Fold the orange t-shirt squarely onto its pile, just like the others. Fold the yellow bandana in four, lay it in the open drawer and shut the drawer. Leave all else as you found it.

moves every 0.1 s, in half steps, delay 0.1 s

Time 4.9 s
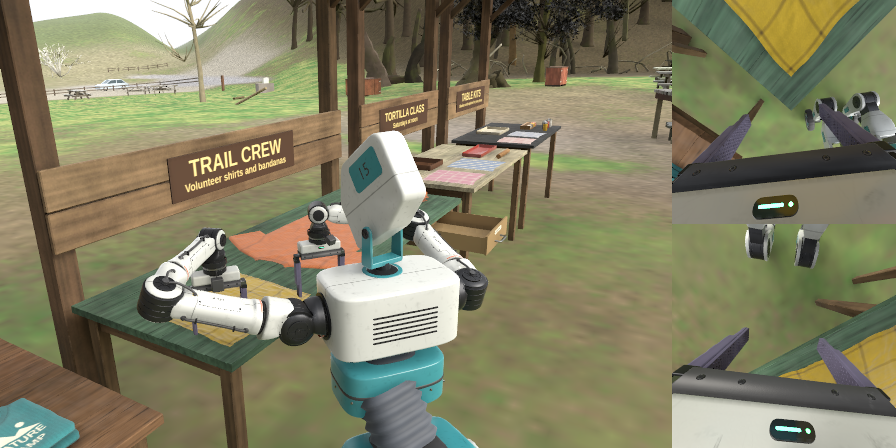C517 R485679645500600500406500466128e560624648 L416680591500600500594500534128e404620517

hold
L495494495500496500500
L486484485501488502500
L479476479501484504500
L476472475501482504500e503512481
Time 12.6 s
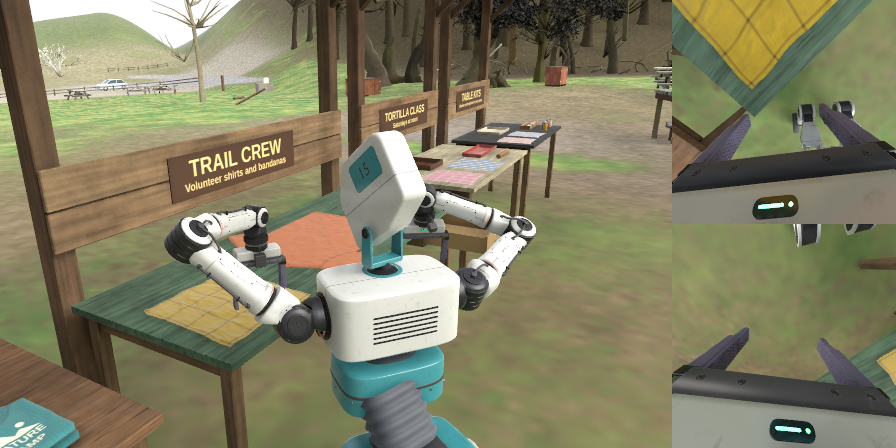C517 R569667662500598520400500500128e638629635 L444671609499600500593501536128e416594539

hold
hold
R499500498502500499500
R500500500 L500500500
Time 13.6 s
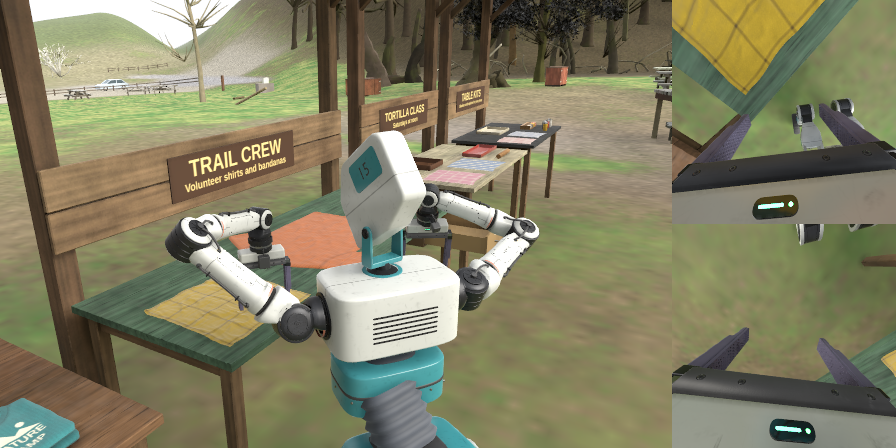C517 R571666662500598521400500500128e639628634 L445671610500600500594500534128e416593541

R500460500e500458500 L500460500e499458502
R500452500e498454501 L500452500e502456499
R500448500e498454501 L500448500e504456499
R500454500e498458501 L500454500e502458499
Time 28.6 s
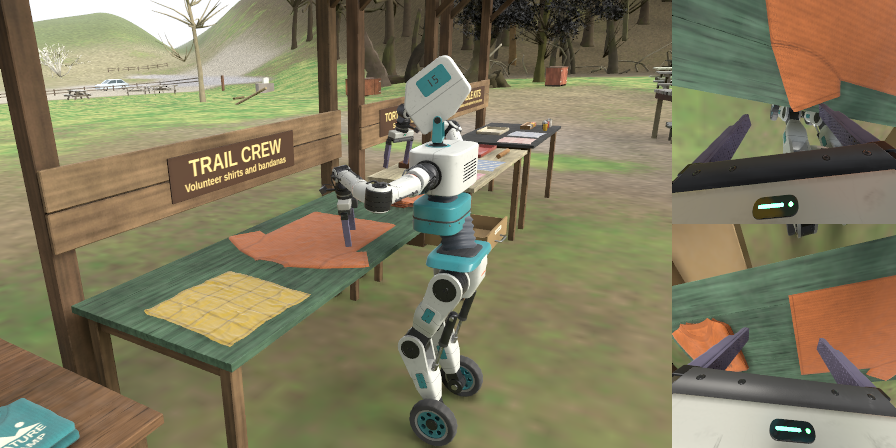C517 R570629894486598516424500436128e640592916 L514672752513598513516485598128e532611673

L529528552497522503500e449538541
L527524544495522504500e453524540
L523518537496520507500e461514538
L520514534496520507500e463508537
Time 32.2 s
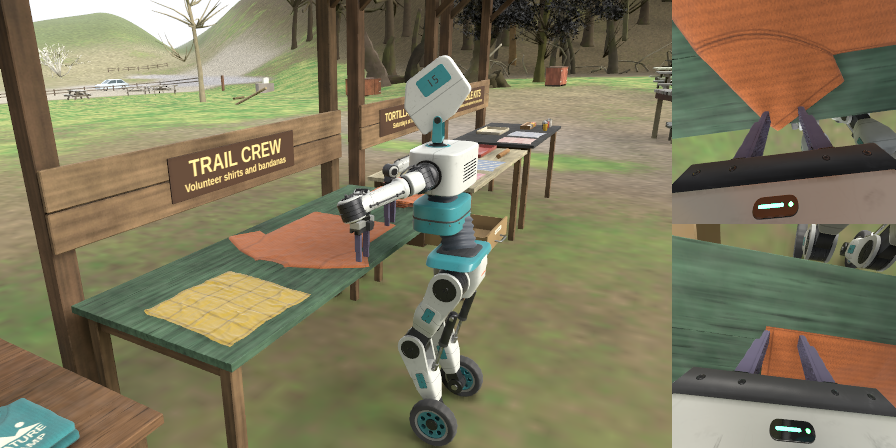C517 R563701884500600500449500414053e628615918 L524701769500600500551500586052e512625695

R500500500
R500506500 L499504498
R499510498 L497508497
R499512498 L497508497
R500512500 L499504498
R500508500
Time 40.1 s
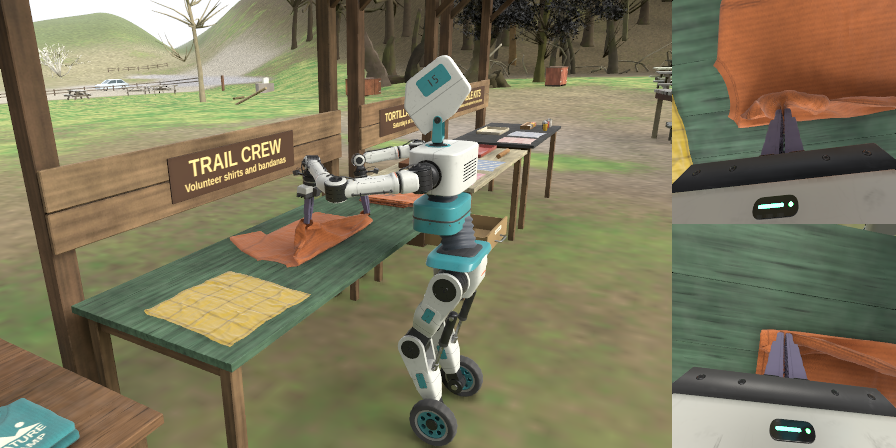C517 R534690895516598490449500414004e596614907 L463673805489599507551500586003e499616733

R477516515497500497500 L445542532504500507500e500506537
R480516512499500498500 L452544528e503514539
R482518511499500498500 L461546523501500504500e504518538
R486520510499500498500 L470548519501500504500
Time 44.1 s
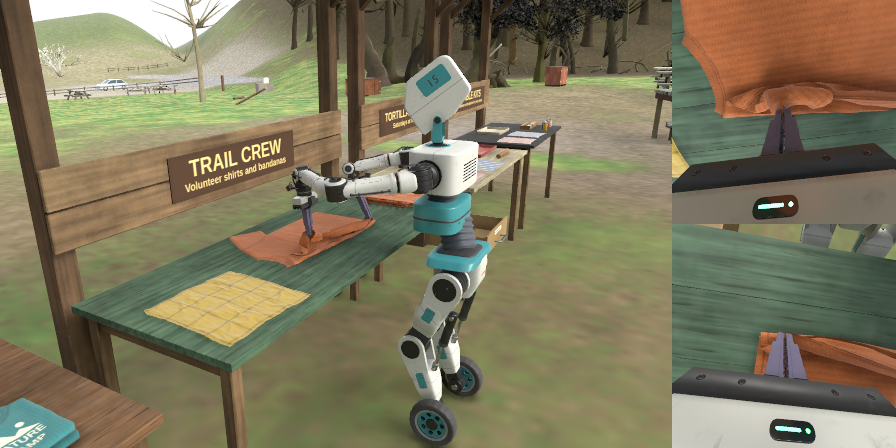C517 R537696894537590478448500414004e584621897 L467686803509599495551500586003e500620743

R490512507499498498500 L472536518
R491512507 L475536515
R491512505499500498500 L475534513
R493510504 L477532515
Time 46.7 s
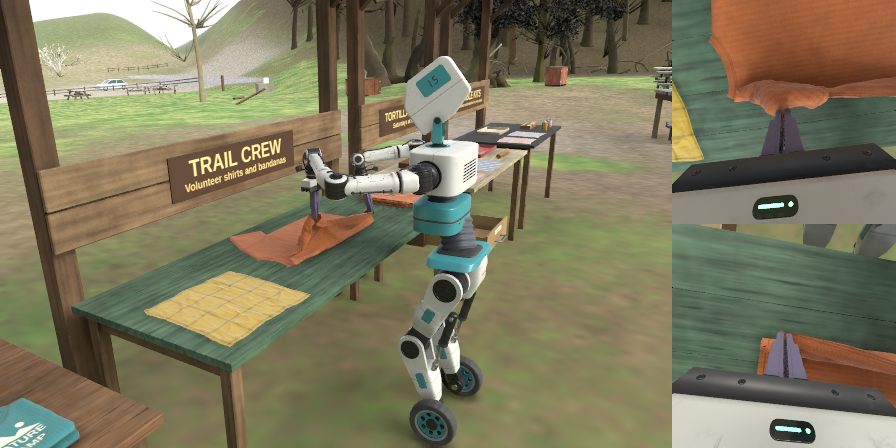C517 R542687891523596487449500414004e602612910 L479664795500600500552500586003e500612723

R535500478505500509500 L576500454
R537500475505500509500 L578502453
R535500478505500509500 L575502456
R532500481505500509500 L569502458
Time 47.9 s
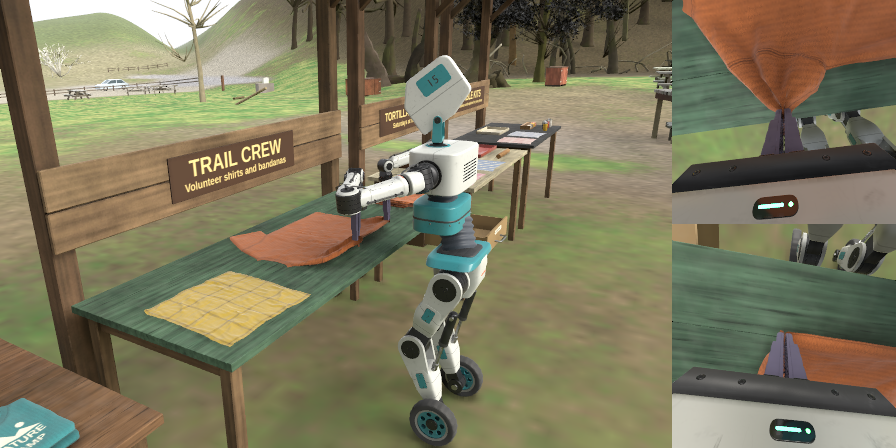C517 R560696879502600498449500414004e623615917 L520684771500600500552500586003e511620696

R505522496 L507546494
R501518498501500502500 L502538499
R499514498 L498536501
R502514499 L498534501
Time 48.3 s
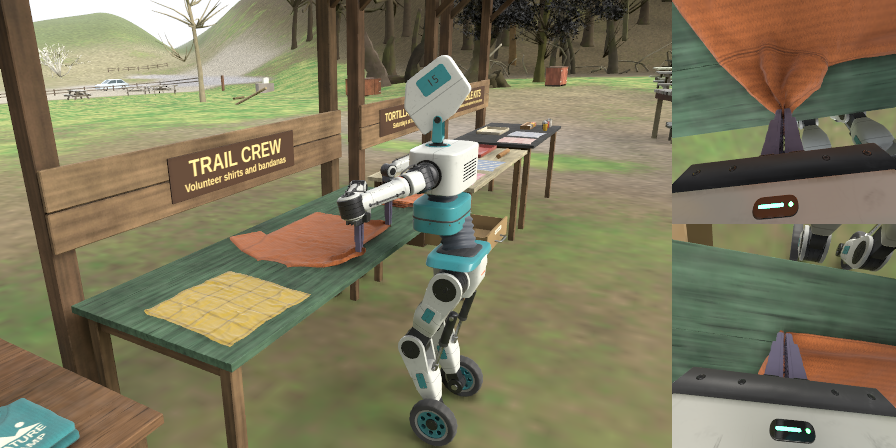C517 R560700879500600500449500414004e623617917 L521694770501600500552500586003e512623695

R502514499 L498530501
R499512498 L497526503
R499510498 L495522504
R500510500 L495520504
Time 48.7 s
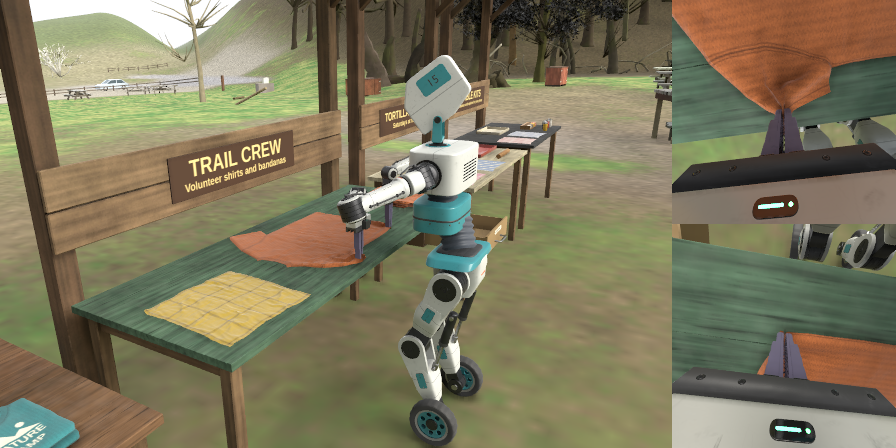C517 R561703879500600500449500414004e623618917 L520701770500600500552500586003e512626696

R500508500 L495518504
R500506500 L495516504
hold
hold
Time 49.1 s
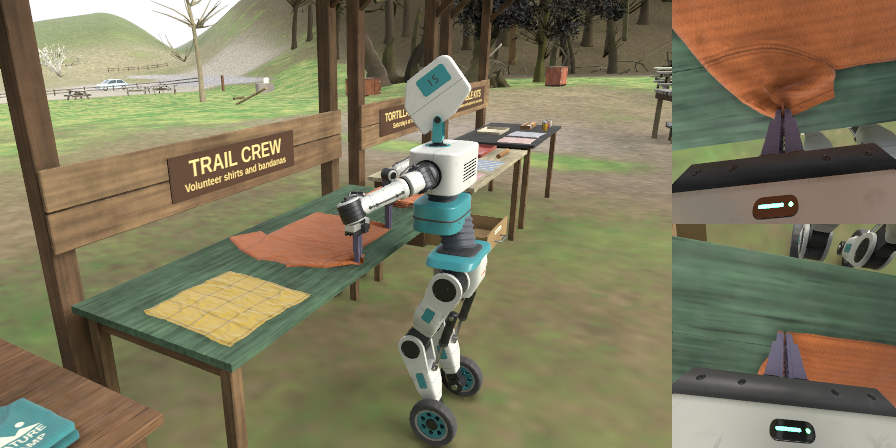C517 R561704879500600500449500414004e623619917 L519705771501600500552500586003e512627697

hold
R500502500 L500502500
R500504500 L500504500
R500504500 L500504500
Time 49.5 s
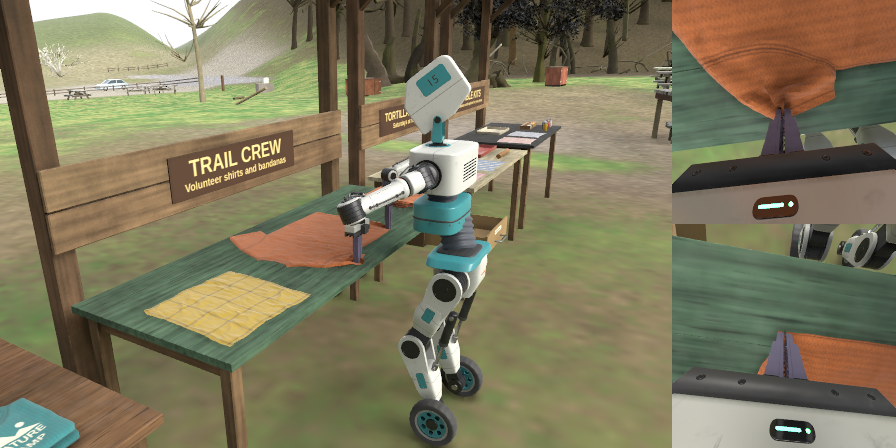C517 R561705879500600500449500414004e623619917 L519705771500600500552500586003e512627696

R501504502500500500510 L500504500500500500510
R503504503500500500506 L500504500500500500506
R504504505500500500513 L500502500500500500513
R506504507
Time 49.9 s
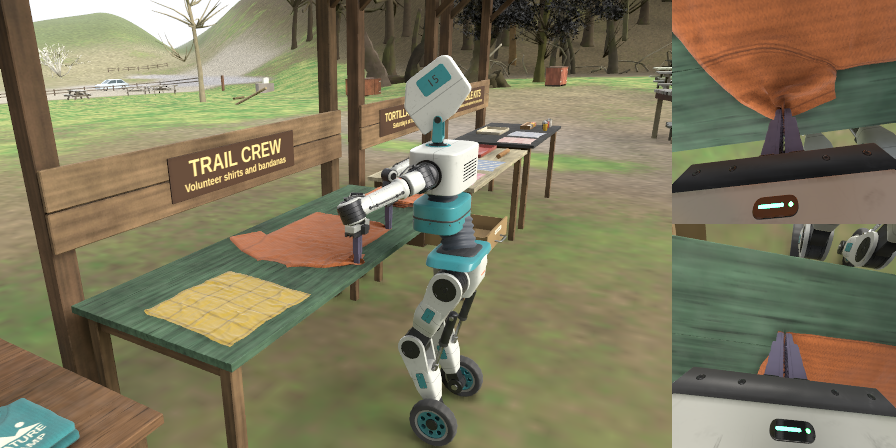C517 R561705879500600500449500414014e623619917 L519705771500600500552500586009e512627696

R506504507500500500512 L500502500500500500516
R506504507
R506504507499500498520 L500502500500500500508
R505504509
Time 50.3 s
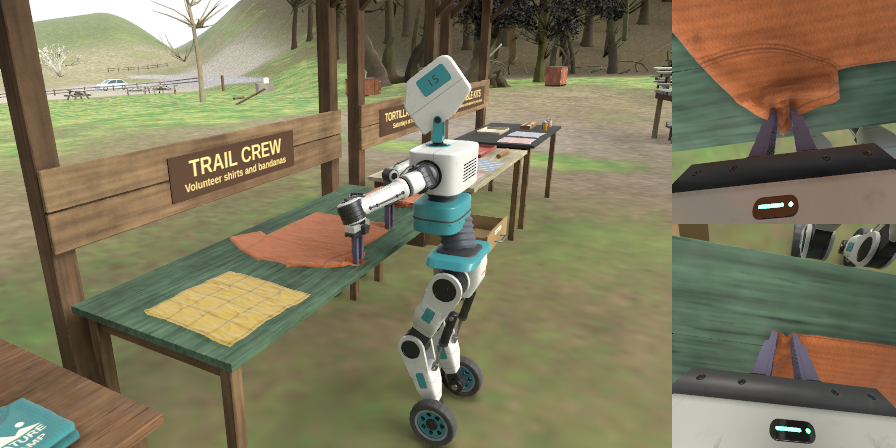C517 R562705880500600500449500414033e625619917 L519705771500600500552500586033e512627696

R505504509500500500509 L498502501500500500509
R507504509500500500500
R506504507499500498509 L500502500500498500508
R506504507e502494501
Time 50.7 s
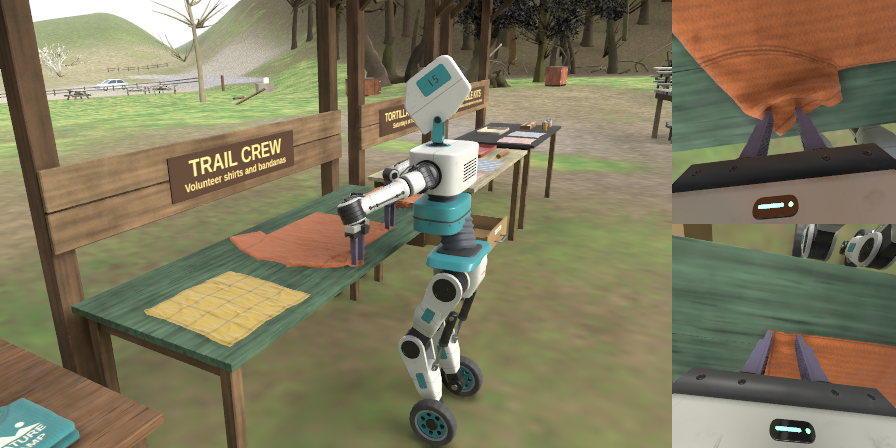C517 R563705882500600500449500414050e626619917 L519705771500600500551500586049e512627696

R504504507
R504504505
hold
R501504502500500500500
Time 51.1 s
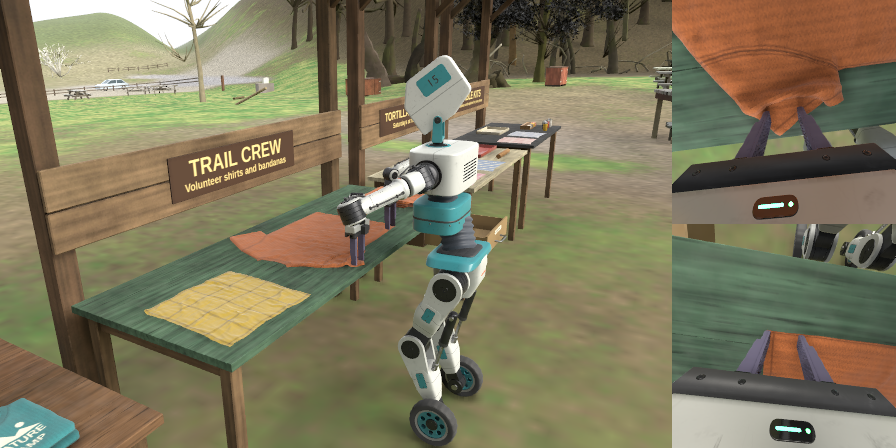C517 R563705883500600500449500414050e627618917 L519705771500600500551500586049e512627696

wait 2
R501486504500492500500 L499484498498508501500
R502470506500484500500 L501466496498516501500
R502470506500480500500 L503468495500520500500
R502480506500476500497 L503482495500524500500
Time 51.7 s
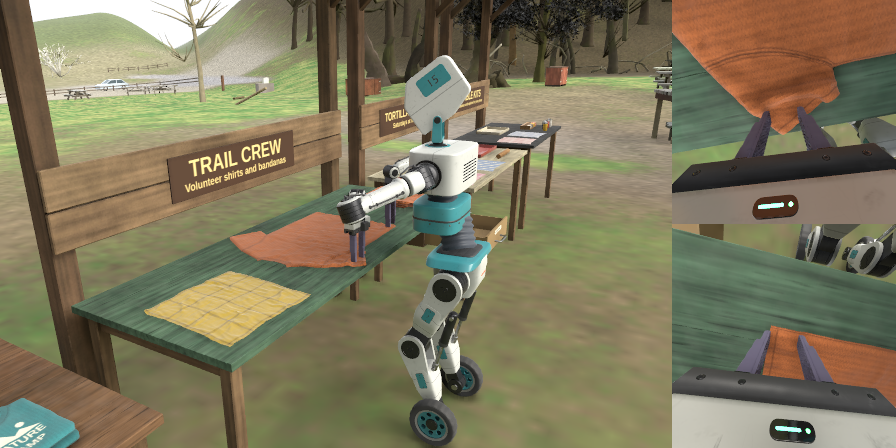C517 R564700884500600500458500409051e628616918 L520700770500600500559500580049e512625696

R499490504500474500500 L501492496500528500500
R501496504500470500500 L501496498500530500497
R501498504500468500500 L501498496500532500500e499488502
R502498506500466500500 L503498495498534501500
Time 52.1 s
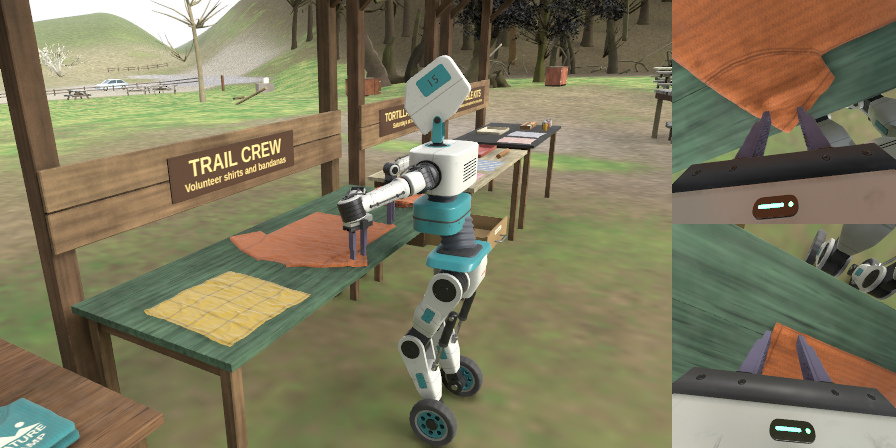C517 R564699885500600500479500402048e629615918 L520699769500600500576500565047e512623695

R502500506500466500500 L503498495500534500500
R502500506500466500497 L503500495500534500500
R502498506500464500500e500492500 L500500494500536500500
R502498506500462500500 L501498496500538500496
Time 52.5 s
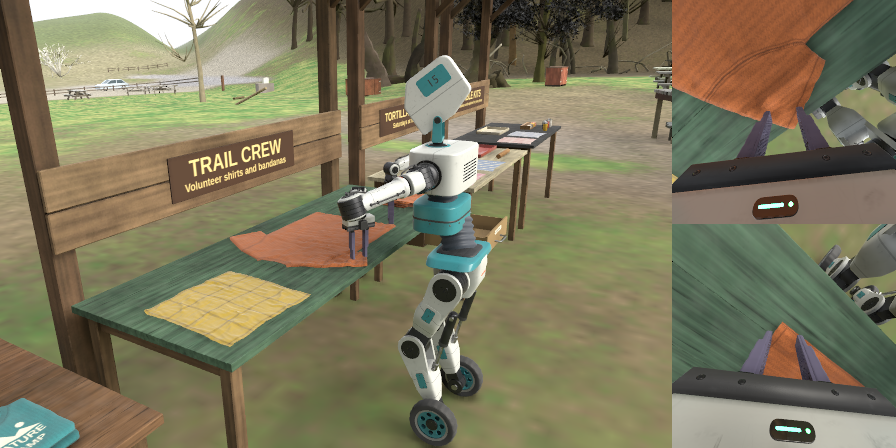C517 R564699886500600500506500400045e630614918 L520698768499600500591501541046e513622694

R500498506500462500500 L501498496500538500500
R501500504500462500497 L501500496500538500500
R501500504500462500500 L501500496500536500500
R501500504500462500500 L503500495500536500500
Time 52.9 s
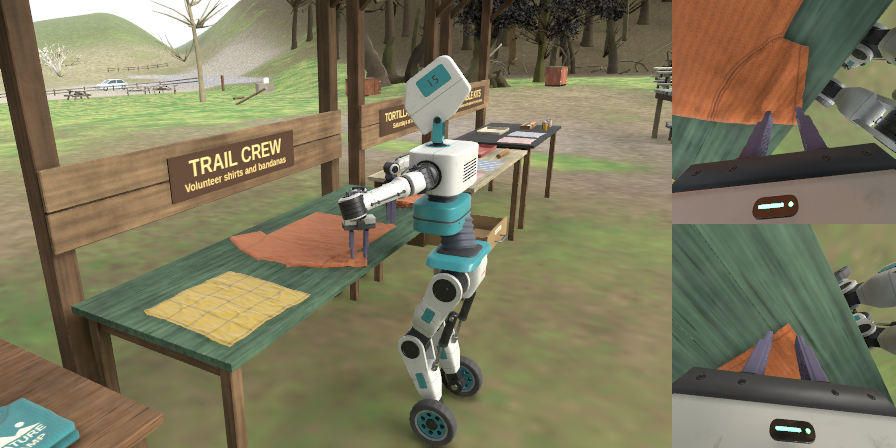C517 R564698887500600500536500407042e631614918 L520698767499600500599501514042e513622693

R501500504500464500500 L503500497500538500500
R501500504500464500500 L501500498500536500496
R501500504500466500500 L499498496498534501500
R501500504502468499496 L499500496498534501495
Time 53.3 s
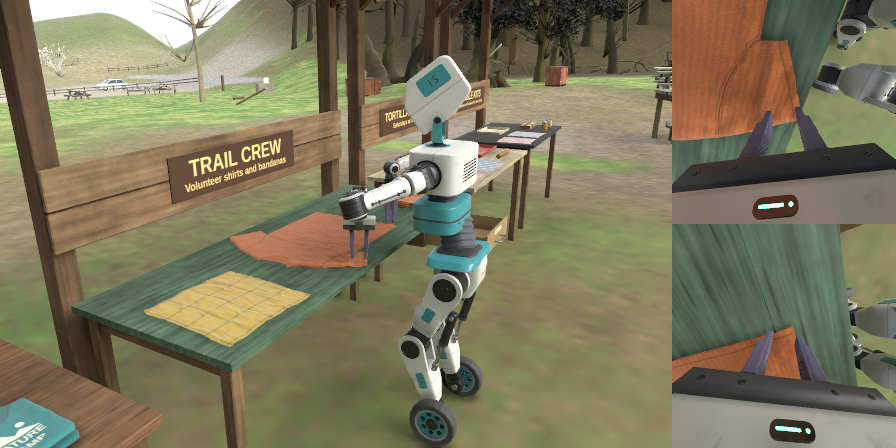C517 R565698888500600500560500420042e631614918 L521698766499600500599501485041e514621692

R501500502502468499500 L501500498500532500500
R501500502500468500495e502492501 L501500498500530500500
R501498502500470500500 L499500498500530500500
R501498502500474500500 L499500498500528500500
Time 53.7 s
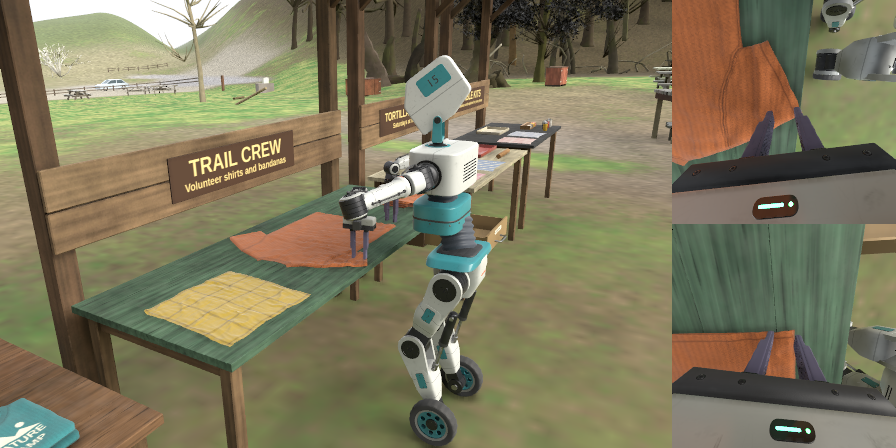C517 R565698889500600500577500437037e631613918 L521698766499600500592500462037e514621692

R502500499500476500500 L499500498500524500500
R502500499500480500500 L500500500500520500500
R500500500500488500500 L500500500500512500500
hold
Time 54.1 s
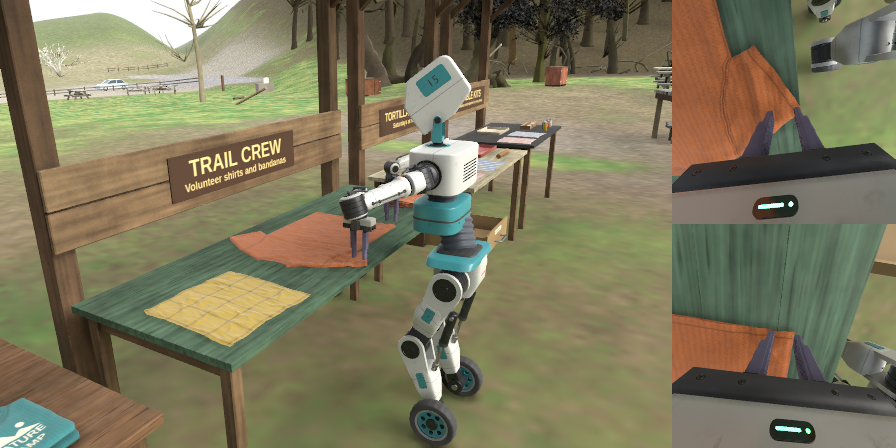C517 R565698889500600500586500449037e631613918 L521698765499600500586500448037e514621691

hold
R500502500
R498510499 L500508500
R497518497 L499512498
R495522497 L499514498
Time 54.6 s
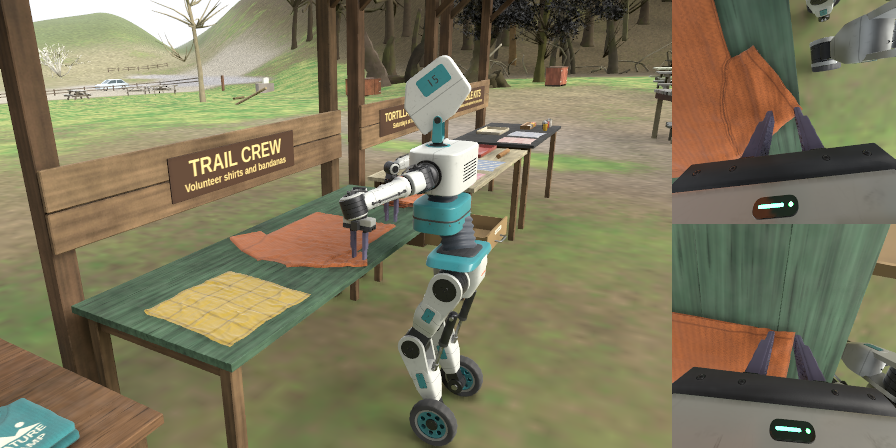C517 R565700888500600500586500449037e631614918 L521699765499600500586500448037e514621691

R493522496 L499512498
R495522495 L500510500
R497520497 L500508500
R498518499 L500508500
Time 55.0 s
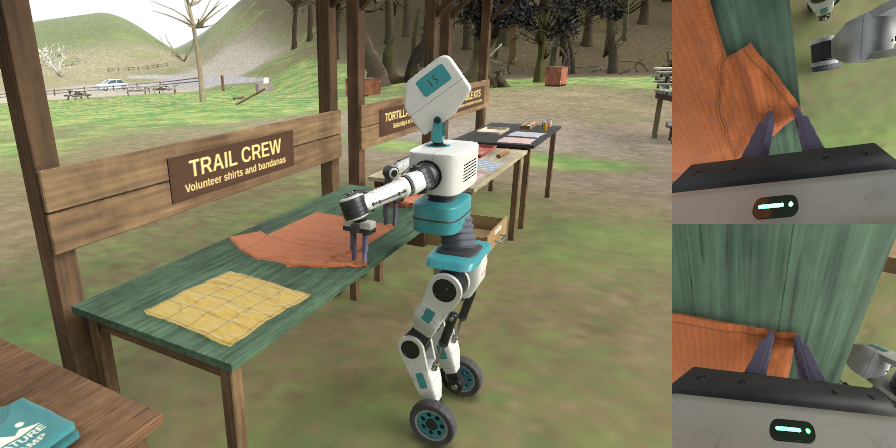C517 R563704887500600500586500449037e628616918 L521702765499600500586500448037e514622691

R498516499 L499506498
R500516500 L500506500
L500508500
R500512500
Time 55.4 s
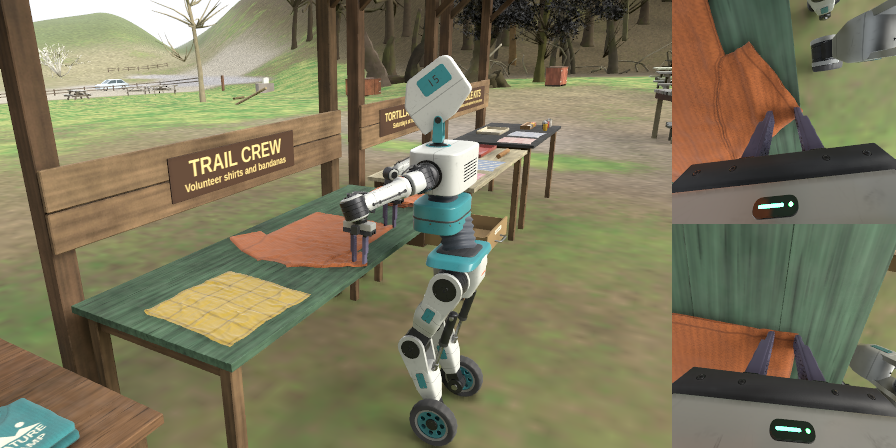C517 R563705887500600501586501449036e628616918 L521703765499600500586501448037e514622691

R500508500
R500506500 L499500502
L499502502
R500504500
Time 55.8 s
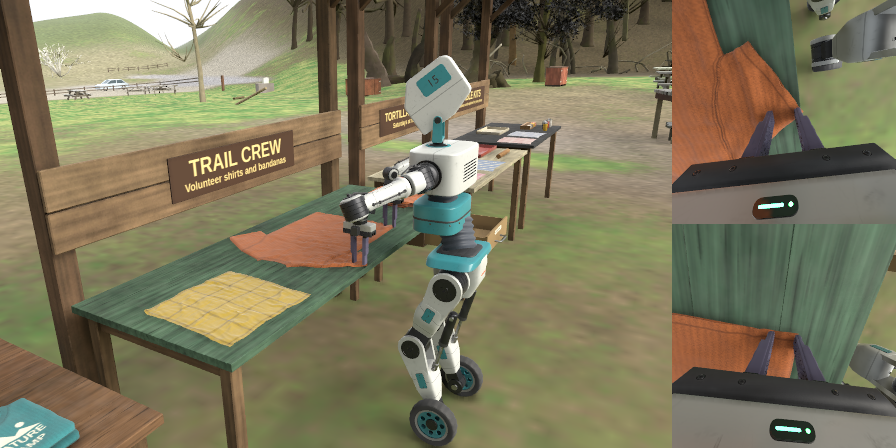C517 R563705887500600501586501449036e628616918 L521704765499600500586500448037e514623691

L500504500
hold
L500500500500500500497
L500500500500500500496
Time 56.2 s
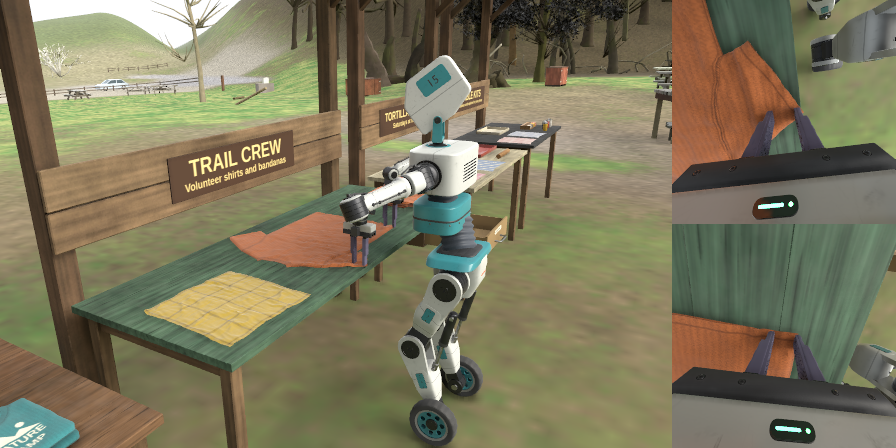C517 R563705887500600501586500449036e628616918 L521704765499600500586500448037e514623691

L500500500500500500508
hold
L498500501500500500503
hold
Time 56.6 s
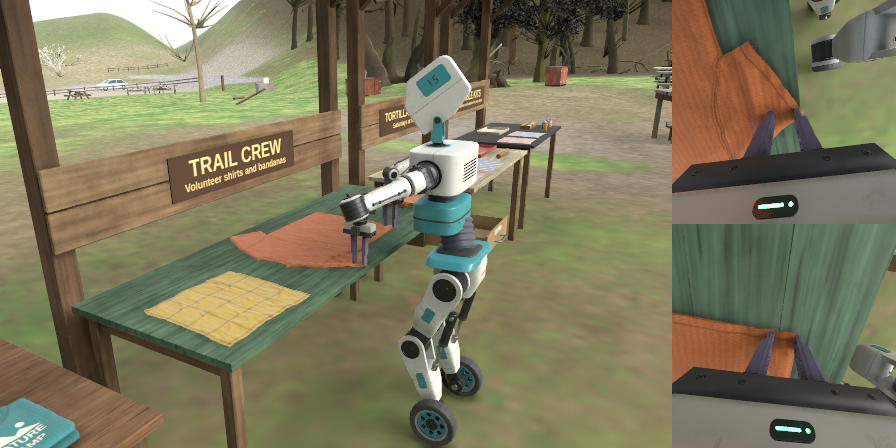C517 R563705887500600501586500449036e628616918 L521704765499600500586500448036e514623691

hold
hold
L500504500
L500506500
L501508502
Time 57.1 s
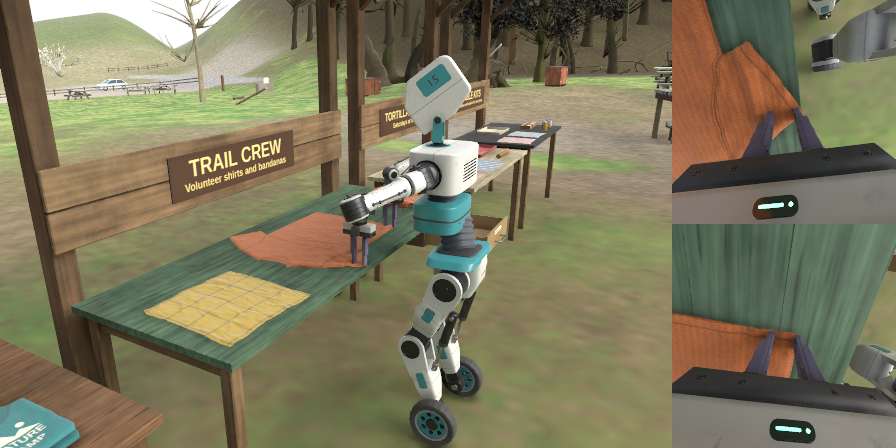C517 R563705887500600501586500449036e628616918 L521705765499600500586501448036e514623691

L501506502
L500504500
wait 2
R500504500500500500492 L498504501500500500491
R498506501
R496506501498500499490 L495504504500500500490
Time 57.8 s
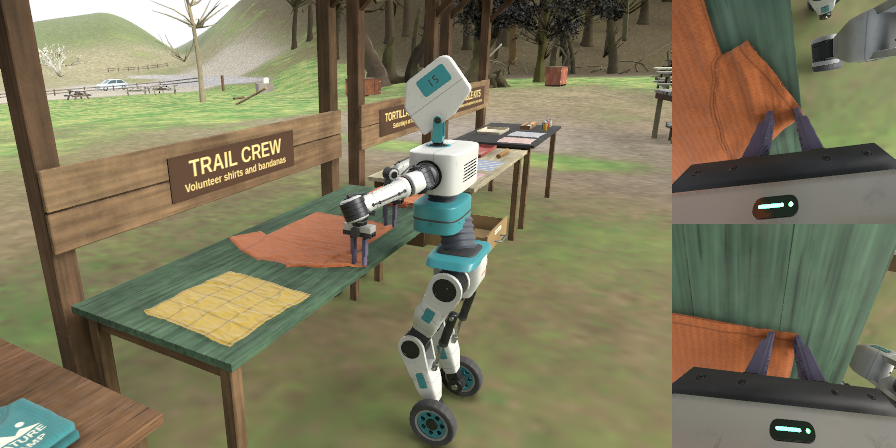C517 R563705887500600501586501449036e628616918 L521705765499600500586500448037e514623692

R495504504 L493506504
R495506504 L495506504500500500490
R495506504 L495504504500500500490
R495506504 L495506504500500500495
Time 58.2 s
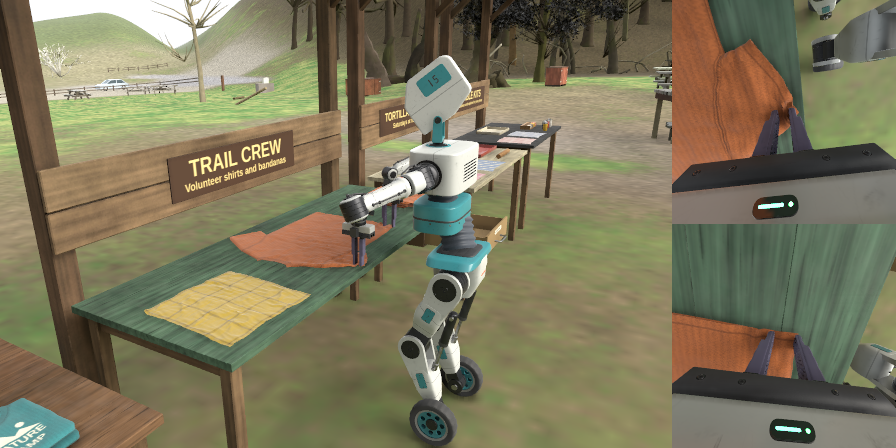C517 R562705888500600500586500449027e627616918 L520705766500600500586500448017e514623692

R497506503499500498490 L493506504
R495506504500500500490 L493504504500500500495
R497504503500500500492 L493506504
R497506503 L494506502501500502497
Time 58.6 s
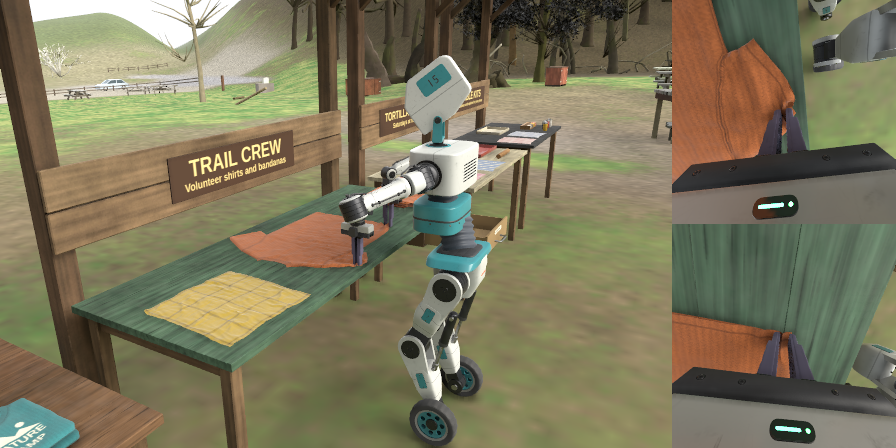C517 R561705889500600500586501449008e627616917 L519705766500600500586500448008e514623693

R497506503499500498497 L494506502
R497506503 L494504502
R495506504 L493504504
L493506504
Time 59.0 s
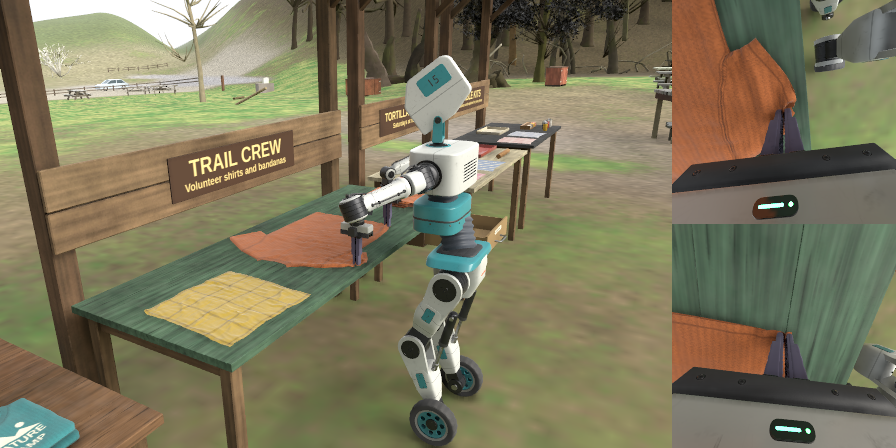C517 R560705889500600500586500449005e626616917 L518705767499600500586501448004e513623693

R499506502
R499506502500500500490 L498504501
hold
hold
